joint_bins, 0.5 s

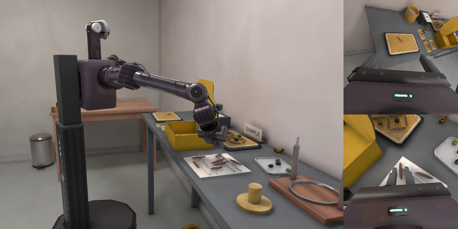R joints 69 106 -89 52 -56 56 -149, 286 -750 63, 63 23 -74, 34 -94 0, 21. L joints 29 88 -7 122 -58 27 -76, 470 225 233, 42 -66 -62, -65 -70 31, 110. Torso joints 675. Base. Camera -441 -1415 394, 58 79 -21, 81 -59 1

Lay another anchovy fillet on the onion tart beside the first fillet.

146 128 111 137 138 119 138 49 128 128 128 128 127 128 128 255 128 128 128 128
